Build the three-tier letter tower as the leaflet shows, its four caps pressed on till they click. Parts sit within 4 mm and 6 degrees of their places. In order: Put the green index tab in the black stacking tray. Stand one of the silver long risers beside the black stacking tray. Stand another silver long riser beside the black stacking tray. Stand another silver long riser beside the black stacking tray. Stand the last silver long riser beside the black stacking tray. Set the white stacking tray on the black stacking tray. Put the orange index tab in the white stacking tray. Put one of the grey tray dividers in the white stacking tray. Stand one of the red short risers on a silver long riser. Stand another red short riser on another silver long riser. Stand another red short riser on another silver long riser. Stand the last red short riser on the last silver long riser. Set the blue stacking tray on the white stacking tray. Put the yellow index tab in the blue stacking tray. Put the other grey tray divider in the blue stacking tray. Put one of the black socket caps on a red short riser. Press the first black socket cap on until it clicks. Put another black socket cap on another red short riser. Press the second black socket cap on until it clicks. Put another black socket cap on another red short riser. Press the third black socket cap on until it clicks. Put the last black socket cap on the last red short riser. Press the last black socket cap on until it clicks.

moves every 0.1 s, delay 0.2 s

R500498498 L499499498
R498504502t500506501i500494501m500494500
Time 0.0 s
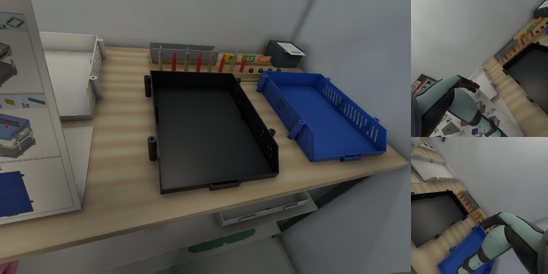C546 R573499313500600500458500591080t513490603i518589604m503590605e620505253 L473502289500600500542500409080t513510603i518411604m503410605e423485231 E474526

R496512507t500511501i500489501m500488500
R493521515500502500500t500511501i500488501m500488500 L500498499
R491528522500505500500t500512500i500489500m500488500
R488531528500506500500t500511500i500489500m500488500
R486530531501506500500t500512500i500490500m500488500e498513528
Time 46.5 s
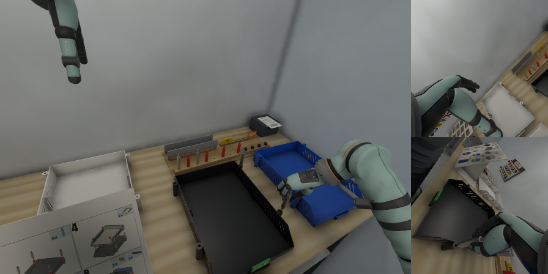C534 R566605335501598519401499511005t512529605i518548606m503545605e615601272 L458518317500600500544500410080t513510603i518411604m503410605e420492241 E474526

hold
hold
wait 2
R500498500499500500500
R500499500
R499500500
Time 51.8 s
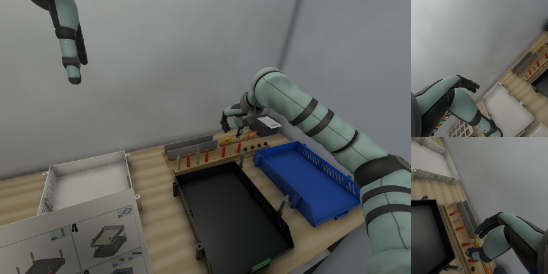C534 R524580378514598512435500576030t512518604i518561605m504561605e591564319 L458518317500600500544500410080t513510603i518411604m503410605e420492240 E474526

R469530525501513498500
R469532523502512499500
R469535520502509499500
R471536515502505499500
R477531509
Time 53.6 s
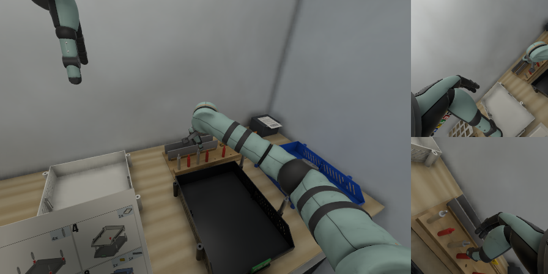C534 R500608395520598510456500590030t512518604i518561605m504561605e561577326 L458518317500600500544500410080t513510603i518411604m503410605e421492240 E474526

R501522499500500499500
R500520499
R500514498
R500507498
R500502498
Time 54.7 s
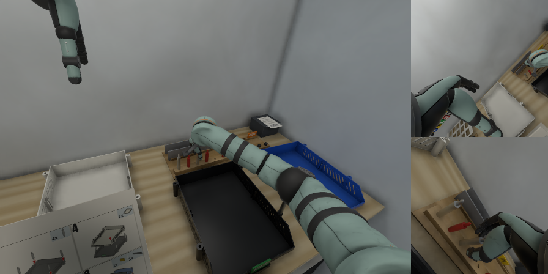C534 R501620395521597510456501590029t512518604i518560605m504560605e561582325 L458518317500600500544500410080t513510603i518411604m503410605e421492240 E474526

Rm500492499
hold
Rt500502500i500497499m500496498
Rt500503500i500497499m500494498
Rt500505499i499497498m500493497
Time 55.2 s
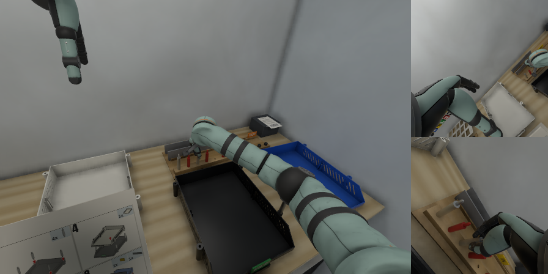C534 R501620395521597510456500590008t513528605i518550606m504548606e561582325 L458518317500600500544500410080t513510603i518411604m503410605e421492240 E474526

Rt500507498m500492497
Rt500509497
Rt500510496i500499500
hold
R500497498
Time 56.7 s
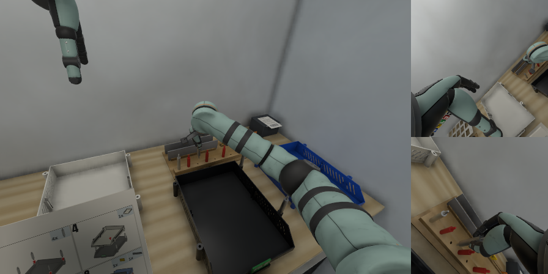C534 R500603390521597509461500592004t515530604i517550605m503544605e562576326 L458518317500600500544500410080t513510603i518411604m503410605e421492240 E474526

R476494460499509499500
R474500461499509499500
R474506462499508500500
R476510464500508500500
R481509472500506499500
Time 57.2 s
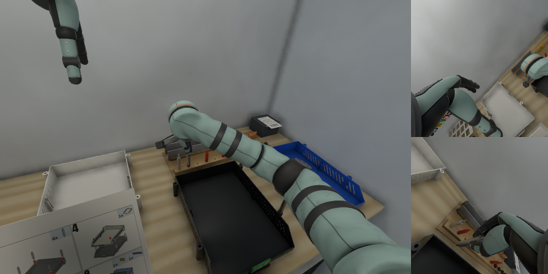C534 R490599370522597505476500597004t515530604i517550605m503544605e554578326 L458518317500600500544500410080t513510603i518411604m503410605e421492240 E474526

R487506480499504500500
R493503489499502500500
hold
hold
hold
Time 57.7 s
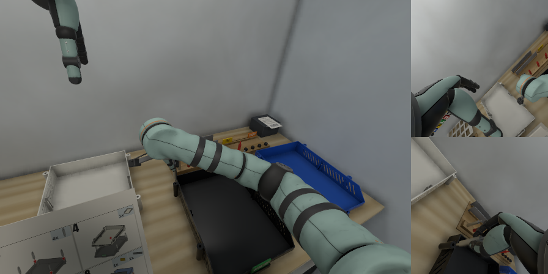C534 R482603359522597503484500599004t515530604i517550605m503544605e548580325 L458518317500600500544500410080t513510603i518411604m503410605e421492241 E474526

hold
hold
hold
R501499498
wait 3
R501501499501500501500
R501504498502500501500
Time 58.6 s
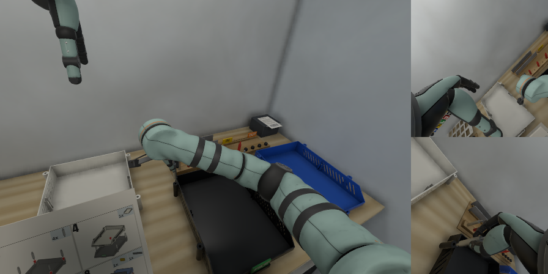C534 R483603359523597503484501599004t515530604i517550605m503544605e548580325 L458518317500600500544500410080t513510603i518411604m503410605e421492240 E474526

R500505498502500501500
R500504498
hold
R500499499
hold
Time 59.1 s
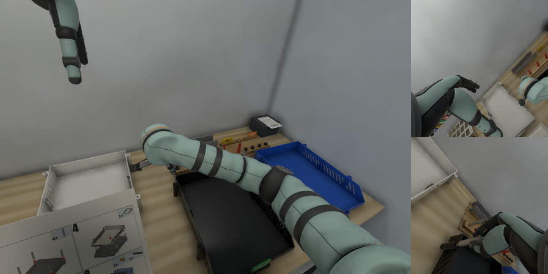C534 R483606359521598505484498599004t515530604i517550605m503544605e549582325 L458518317500600500544500410080t513510603i518411604m503410605e421492240 E474526

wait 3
R499499499
R500500500
R501500500
R502500500
R501501500
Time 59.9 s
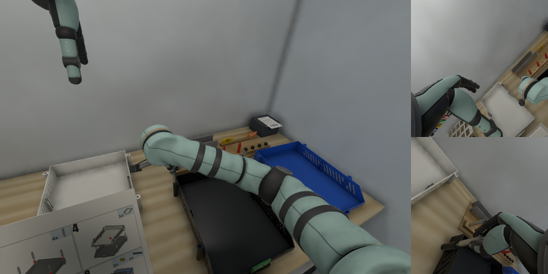C534 R483607359521598505484498599004t515530604i517550605m503544605e549582325 L458518317500600500544500410080t513510603i518411604m503410605e421492240 E474526

R501501499
R500501498501500501500
R500500498
R501500498501500501500
hold
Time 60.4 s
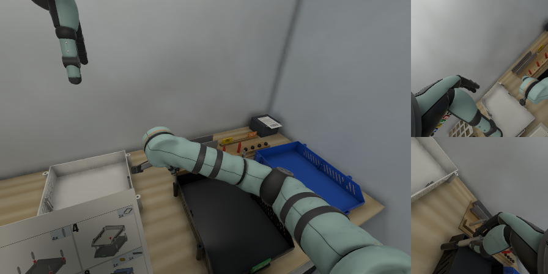C534 R483608360520598506484497599004t515530604i517550605m503544605e550583324 L458518317500600500544500410080t513510603i518411604m503410605e421492240 E474526

hold
hold
R500502498501500500500
R500505498502500501500
R501505498502500501500
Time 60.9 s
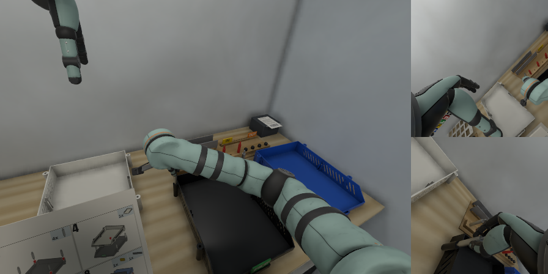C534 R483609360520598507484496599004t515530604i517550605m503544605e551584324 L458518317500600500544500410080t513510603i518411604m503410605e421492240 E474526

R501504498502500501500
hold
hold
hold
Rt498500501i500499500m500502500
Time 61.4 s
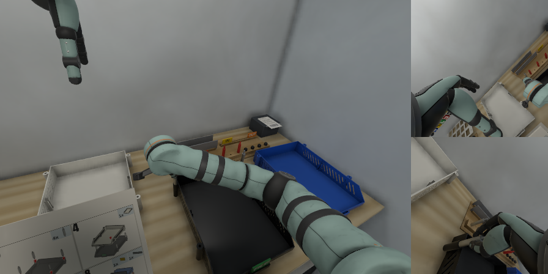C534 R483611360518598509484493599004t515530604i517550605m503544605e552585324 L458518317500600500544500410080t513510603i518411604m503410605e421492241 E474526

R501499499t499500500m500501500
R501498499t500500499i500501500
R500497499t501500499i500501500m500501500
R500496499t501499500i500502500m500502500
R500495498t500498500i500502500m500502500
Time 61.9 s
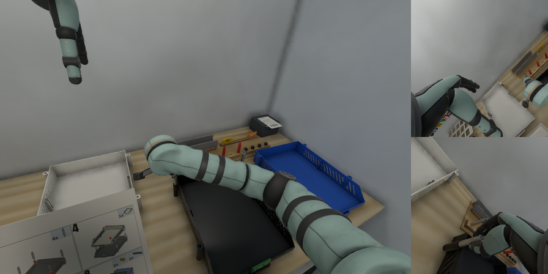C534 R483611359518598509484494599007t514529604i518552606m503545605e552585323 L458518317500600500544500410080t513510603i518411604m503410605e421492240 E474526

R500494498t500494500i500505499m500507500
R500492498t499490500i500508499m500514500
R500486499t499492501
R500479500i500504500
R500474501t499498500
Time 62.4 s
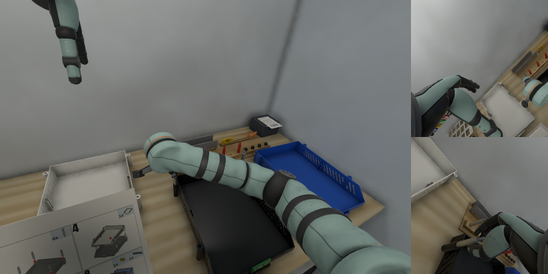C534 R483607359518598509484494599026t514520604i518559605m503558605e551584324 L458518317500600500544500410080t513510603i518411604m503410605e421492240 E474526

R500471505499498500500
R500474518498495499500
R499481532498491498500
R499495539499489498500
R500508540499489499500
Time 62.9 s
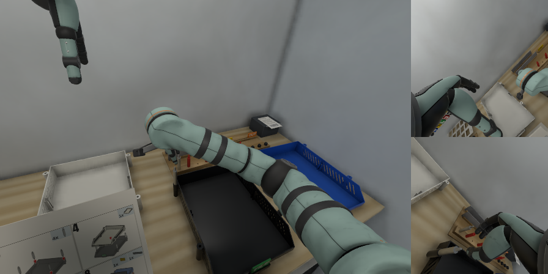C534 R483595368519598508477497597030t513518604i518561605m503561605e549576327 L458518317500600500544500410080t513510603i518411604m503410605e421492241 E474526

R501520534499489499500
R501526528500489499500
R500524519500492499500
R500518511500494500500
R500510504
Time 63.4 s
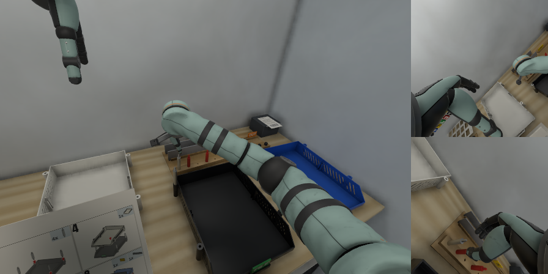C534 R483605385521597509459501591030t513518604i518561605m503561605e548576326 L458518317500600500544500410080t513510603i518411604m503410605e421492240 E474526

R500502500501499500500
hold
hold
hold
hold
hold
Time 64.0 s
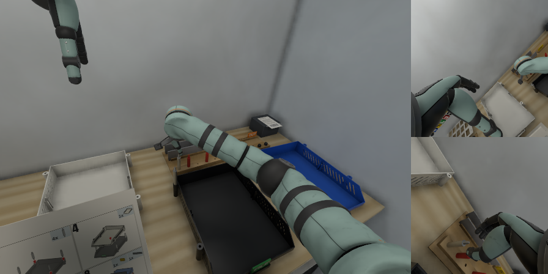C534 R483608387520597510456500590030t513518604i518561605m503561605e549577326 L458518317500600500544500410080t513510603i518411604m503410605e421492240 E474526

R500509497
R500519497
R501521497
R501519498
R500513498
R500508498
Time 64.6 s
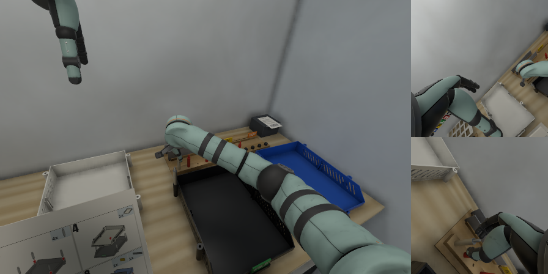C534 R483617386520597510457500590030t513518604i518561605m503561605e549582325 L458518317500600500544500410080t513510603i518411604m503410605e421492240 E474526

hold
R500499499
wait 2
Rt500506500i500494500m501494500
Rt501511501i500491501m500490502
Rt501510500i500491500m500490501
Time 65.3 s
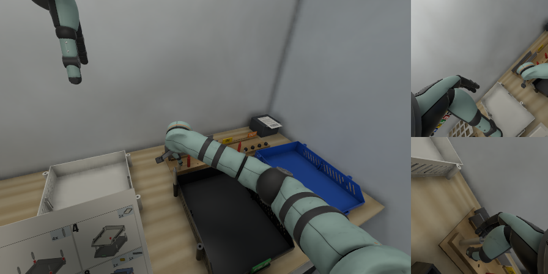C534 R483620386520597510457500590029t513518604i518561605m503560605e549583324 L458518317500600500544500410080t513510603i518411604m503410605e421492240 E474526

Ri500493500m500490499
hold
hold
Rt499503500i500497499m500497499
Rt499504500i500496499m500496499
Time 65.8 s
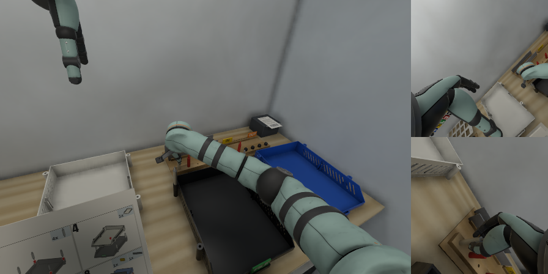C534 R483620386520597510457500590008t514528605i518550606m503547605e549583324 L458518317500600500544500410080t513510603i518411604m503410605e421492240 E474526

Rt499506500i500495499
Rt499507499m501495499
Rt499509498
Rt500510496
R500498499
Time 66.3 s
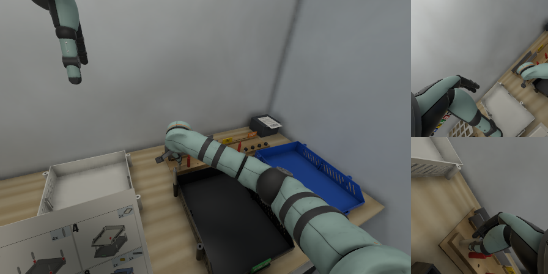C534 R483619386520597510457500590006t513528606i518548606m504546606e549583324 L458518317500600500544500410080t513510603i518411604m503410605e421492240 E474526

R500492499
R500485498
R500480498
R500478498499499500500
R500478497499497500500e502488504
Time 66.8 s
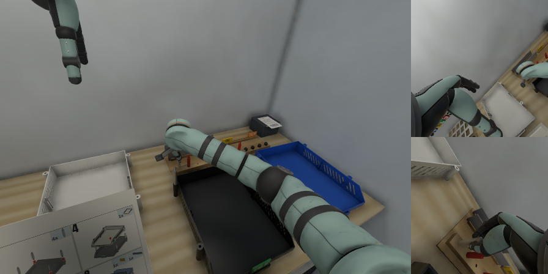C534 R483616386520597510456500590005t514529605i518549606m504546606e549581325 L458518317500600500544500410080t513510603i518411604m503410605e421492240 E474526

R501478495500493500500
R501475492500488500500
R501471489500484500500
R503469486500482500500
R504469484500482500500
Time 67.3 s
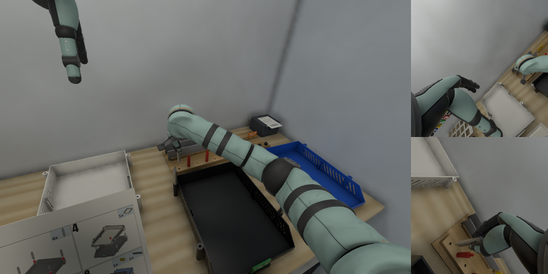C534 R483604384519598512444501583005t514529605i518549606m504546606e554575327 L458518316500600500544500410080t513510603i518411604m503410605e421492240 E474526

R505470483500482500500
R507472481499482500500
R509474479499482500500
R510477477500482500500
R511480474500482500500
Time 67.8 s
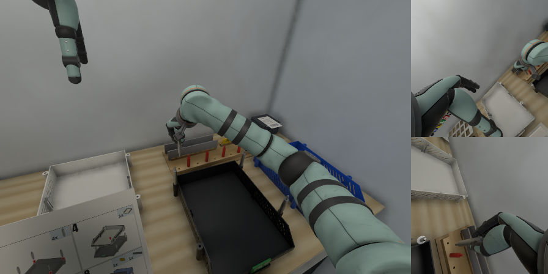C534 R486588375513597518420500559005t514529605i518549606m504546606e563570328 L458518317500600500544500410080t513510603i518411604m503410605e421492240 E474526

R513483473499482500500
R514486472499481500500
R514489471499481500500
R514493470499482500500
R514496470499482500500
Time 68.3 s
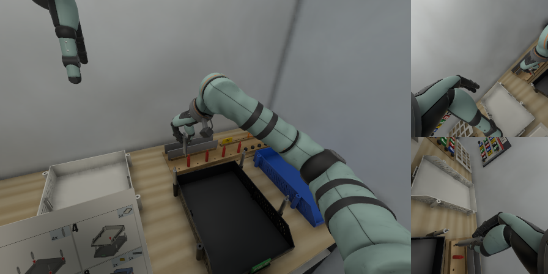C534 R492580361506597522404500528005t514529605i518549606m504546606e575568326 L458518317500600500544500410080t513510603i518411604m503410605e421492240 E474526

R514498470499482500500
R514501470499482500500e516508492
R514504469499482500500e514510491
R513507469499482500500
R511509470499481499500
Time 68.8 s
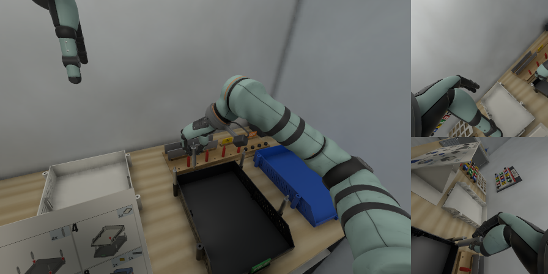C534 R500579346498597523400499495005t514529605i518549606m504546606e586571321 L458518317500600500544500410080t513510603i518411604m503410605e421492240 E474526

R510511471499481499500
R509513471499482500500
R508514471499482500500
R506515472499482500500
R505517473499482500500e502517493
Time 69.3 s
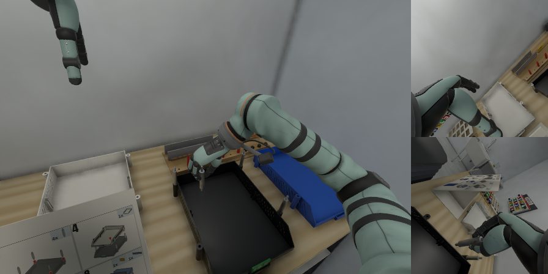C534 R506586330490597521408499461005t514529605i518549606m504546606e593577316 L458518317500600500544500410080t513510603i518411604m503410605e420492241 E474526

R503519473499481499500e497519495
R501519474499481499500
R499519475500482500500
R498519477500483500500
R498515481500486500500
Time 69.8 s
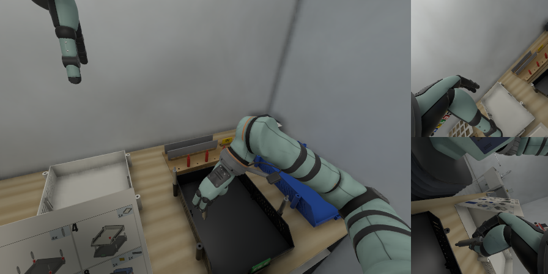C534 R507596316484597516427499432005t514529605i518549606m504546606e593585312 L458518317500600500544500410080t513510603i518411604m503410605e420492241 E474526

R498511486500490500500
hold
R499500497
hold
hold
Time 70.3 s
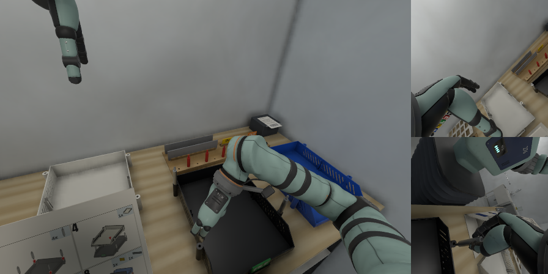C534 R507603309481597513441499419005t514529605i518549606m504546606e591589312 L458518317500600500544500410080t513510603i518411604m503410605e421492241 E474526

hold
R499502498499500500500
R498505497
R498505497
R499504498
hold
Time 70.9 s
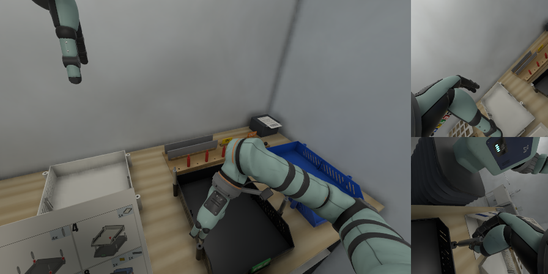C534 R506605309481597512441498419005t514529605i518549606m504546606e591591311 L458518317500600500544500410080t513510603i518411604m503410605e421492241 E474526

hold
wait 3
R499499499500500501500
R498499499
R498500498
R498501498
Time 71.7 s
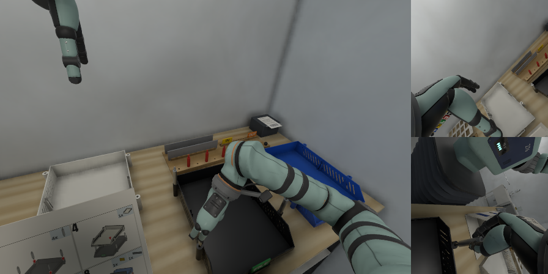C534 R506606309480597512441498419005t514529605i518549606m504546606e591592310 L458518317500600500544500410080t513510603i518411604m503410605e421492241 E474526

R498501498
R498501499
R499501499
R500501499499500500500
R500501499499500501500
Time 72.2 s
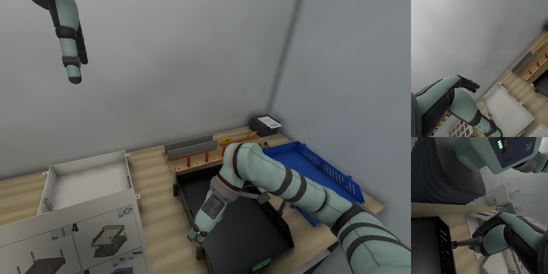C534 R505607309480597512441498419005t514529605i518549606m504546606e590593310 L458518317500600500544500410080t513510603i518411604m503410605e421492241 E474526

R500501499
hold
R500499499
hold
hold
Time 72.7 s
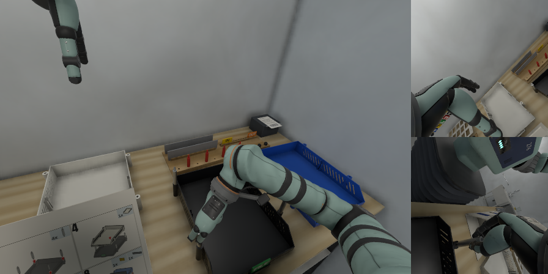C534 R505608309479597511441496420005t514529605i518549606m504546606e590594309 L458518317500600500544500410080t513510603i518411604m503410605e421492241 E474526

R501501499499500501500
R502504500498500502500
R502505500
R500504499
R499501499500500500500e497506497
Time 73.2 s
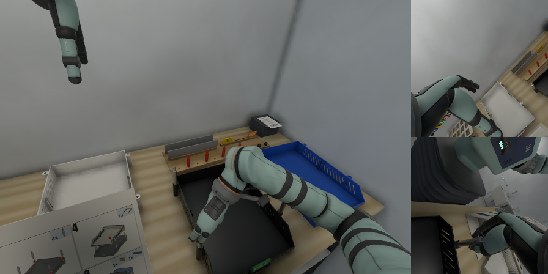C534 R506610309477597509441493420005t514529605i518549606m504546606e591596307 L458518317500600500544500410080t513510603i518411604m503410605e421492241 E474526

Re497505498
hold
hold
Rt499500500i499500500m500500499 L500501503501504501500t500495501i500505501m500506500
R500498499t500499500i500499500m500499500 L499504507501508501500t500489501i500511501m500511500
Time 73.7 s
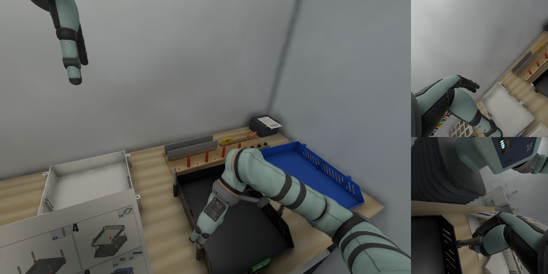C534 R506611309477597509441493420005t514529605i518549606m504546606e591597307 L458518317500600500544500410080t513510603i518411604m503410605e420492241 E474526

R500497499i500501500m500501500 L499508511501512502500t500489501i500512501m500512500
R499497499t500499500i500502500m500501500 L498510515502515503500t500488500i500511500m500512500
R499497498t500499500i500503500m500503500 L498511517503517503500t500489500i500511500m500512500
R500496498t500498500i500503500m500503500 L498511517503517503500t500488500i500511500m500512500
R500494499t500492499i500507499m500511499 L497511517502517503500t500488500i500511500m500512500
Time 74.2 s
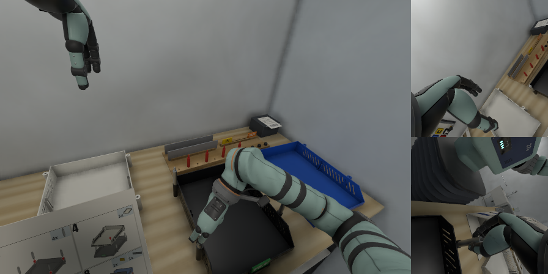C534 R506610309477597509441493420010t513527605i518551606m504548607e591597307 L458523325496600503522504403054t513494605i518428606m504428605e416499246 E474526

R500492499t500492500i500508500m500511499 L497512517502517503500t500490500i500505500m500505500
R499485498i500506500 L496512518503517503500t500497500i500505500m500505500
R499476499t499498500 L495512518503517503500t500497500
R499469504501501499500 L495512518502517503500t500493498i500507498m500504499
R498464510502504498500 L494512518502517503500t500499500i500501500m500501500
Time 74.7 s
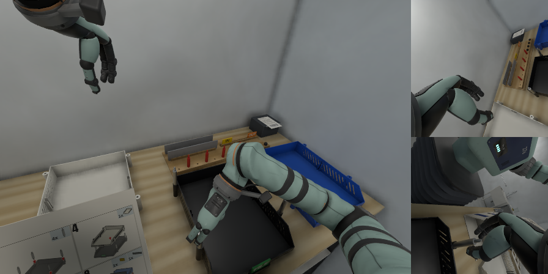C534 R506604309477597509441494420027t513519605i518559606m504560606e591592310 L456530336491599509489508401031t513483605i518439606m504439605e411510254 E474526

R497462520505507497500 L494512519503517503500t500501500
R497462529508509495500e491466519 L493512519503517503500t500502501
R499461532508510494500e491465517 L493512519503517503500
R502461533508511495500 L492512519503517503500
R505463533508510495500 L492512519502517503500
